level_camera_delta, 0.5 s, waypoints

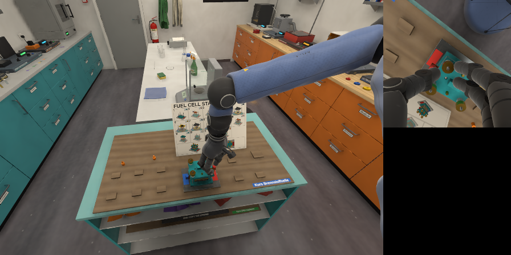R 89 594 410, 0 100 2, -76 1 -65, 21, tips 0 -23 176, 15 21 177, -15 21 178. Base. Head -4 42. Camera 756, 0 67 74, 100 0 0

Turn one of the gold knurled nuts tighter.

R480498498500385499503t500499500i500501500m500501500 B500500500 E499500
